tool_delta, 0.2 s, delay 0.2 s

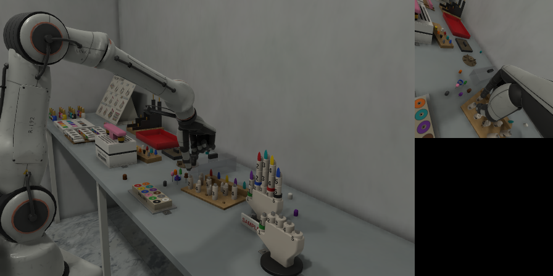R -48 404 1170, 2 100 3, 37 -3 93, 8, tips 21 46 176, 22 87 177, 9 63 106, -14 57 94, -30 56 85. Base. Camera 508, 0 26 97, 100 -2 0

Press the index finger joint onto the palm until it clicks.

R502497532500501499503t500498500i499503500m500499500r500500500l500500501 B500500500
